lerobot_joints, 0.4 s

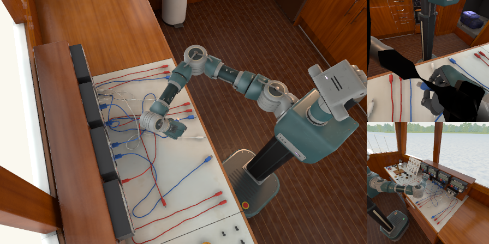R joints 83 74 -92 95 -70 110 96, 348 -393 900, -34 -42 -84, -51 84 -21, 4, tips 18 33 106, 18 60 108, 7 45 63, -10 42 56, -22 42 51. Torso joints 645. Base. Camera 745 -10 1985, -35 -30 -89, -76 64 8
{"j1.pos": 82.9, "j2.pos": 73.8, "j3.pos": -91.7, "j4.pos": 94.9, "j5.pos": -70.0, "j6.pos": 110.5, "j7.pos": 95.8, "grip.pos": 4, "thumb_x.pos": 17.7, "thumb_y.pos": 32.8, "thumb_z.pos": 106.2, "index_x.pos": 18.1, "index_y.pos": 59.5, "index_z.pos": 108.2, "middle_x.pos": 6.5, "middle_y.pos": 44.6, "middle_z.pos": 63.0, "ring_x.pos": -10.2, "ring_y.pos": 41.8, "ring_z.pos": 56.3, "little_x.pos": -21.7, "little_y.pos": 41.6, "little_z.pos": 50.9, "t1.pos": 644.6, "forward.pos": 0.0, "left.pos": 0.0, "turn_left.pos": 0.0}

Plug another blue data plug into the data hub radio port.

{"j1.pos": 85.6, "j2.pos": 73.9, "j3.pos": -93.5, "j4.pos": 112.3, "j5.pos": -102.2, "j6.pos": 112.0, "j7.pos": 65.6, "grip.pos": 0, "thumb_x.pos": 18.7, "thumb_y.pos": 42.8, "thumb_z.pos": 101.2, "index_x.pos": 20.1, "index_y.pos": 48.5, "index_z.pos": 102.2, "middle_x.pos": 6.6, "middle_y.pos": 45.1, "middle_z.pos": 62.5, "ring_x.pos": -10.2, "ring_y.pos": 43.5, "ring_z.pos": 55.7, "little_x.pos": -21.2, "little_y.pos": 41.3, "little_z.pos": 50.7, "t1.pos": 644.3, "forward.pos": 0.0, "left.pos": 0.0, "turn_left.pos": 0.0}
